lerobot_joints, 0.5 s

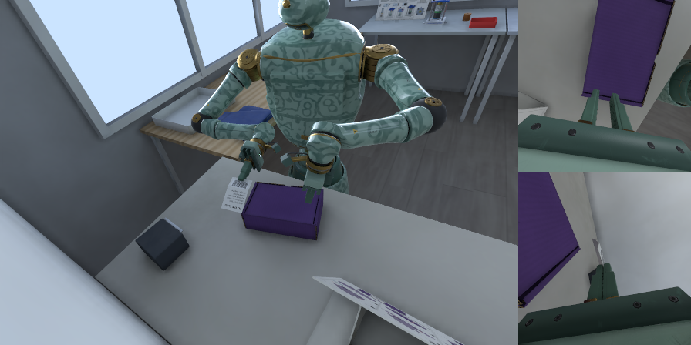R joints 65 37 -88 128 14 -111 34, 536 -123 936, 98 -2 -20, 20 0 98, 0. L joints 93 30 -79 87 122 -105 3, 558 111 935, 1 -21 -98, -100 -7 1, 20. Torso joints 263. Base. Camera 1076 256 1508, -66 -38 -65, -37 91 -15
{"right_j1.pos": 65.3, "right_j2.pos": 37.1, "right_j3.pos": -88.0, "right_j4.pos": 127.6, "right_j5.pos": 13.5, "right_j6.pos": -111.0, "right_j7.pos": 34.5, "right_grip.pos": 0, "left_j1.pos": 93.0, "left_j2.pos": 30.1, "left_j3.pos": -78.9, "left_j4.pos": 86.8, "left_j5.pos": 122.1, "left_j6.pos": -104.8, "left_j7.pos": 2.5, "left_grip.pos": 18, "t1.pos": 263.3, "forward.pos": 0.0, "left.pos": 0.0, "turn_left.pos": 0.0}

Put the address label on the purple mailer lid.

{"right_j1.pos": 58.4, "right_j2.pos": 21.4, "right_j3.pos": -91.1, "right_j4.pos": 124.1, "right_j5.pos": 10.4, "right_j6.pos": -120.4, "right_j7.pos": 34.7, "right_grip.pos": 0, "left_j1.pos": 92.9, "left_j2.pos": 30.1, "left_j3.pos": -78.9, "left_j4.pos": 86.8, "left_j5.pos": 122.0, "left_j6.pos": -104.7, "left_j7.pos": 2.5, "left_grip.pos": 18, "t1.pos": 263.6, "forward.pos": 0.0, "left.pos": 0.0, "turn_left.pos": 0.0}
